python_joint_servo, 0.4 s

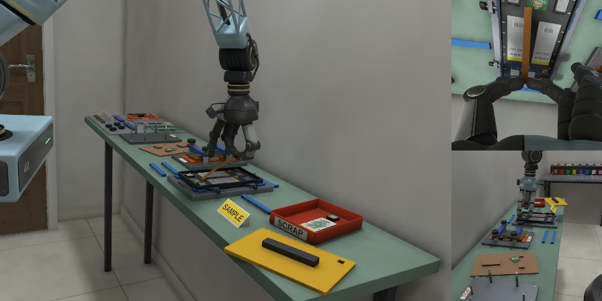R joints 2 36 35 111 -35 38 -57, 645 265 80, 9 3 -100, -35 94 -1, 3, tips 0 -17 159, 30 94 176, 0 9 160, -30 95 176. Torso joints 469. Camera 334 -782 360, 25 94 -23, 97 -23 8
arm.servo_j([0.042, 0.634, 0.607, 1.929, -0.609, 0.659, -0.997])
arm.gripper.move(0.003)
arm.move_thumb(0.000, -0.017, 0.159)
arm.move_index(0.030, 0.094, 0.176)
arm.move_middle(0.000, 0.009, 0.160)
arm.move_ring(-0.030, 0.095, 0.176)
torso.move(0.469)

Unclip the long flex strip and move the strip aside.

arm.servo_j([0.053, 0.698, 0.597, 1.838, -0.548, 0.777, -0.999])
arm.gripper.move(0.000)
arm.move_thumb(0.000, -0.011, 0.155)
arm.move_index(0.030, 0.095, 0.176)
arm.move_middle(0.000, 0.003, 0.157)
arm.move_ring(-0.030, 0.094, 0.176)
